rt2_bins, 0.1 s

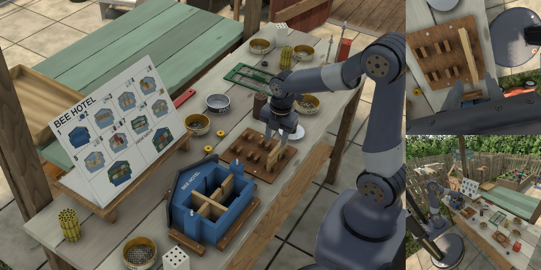R 410 -74 134, 0 1 -100, -100 1 0, 42. Base. Camera 36 963 1139, 39 -62 -67, -85 -53 0

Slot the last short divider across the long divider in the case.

0 128 125 124 129 128 126 157 128 128 128
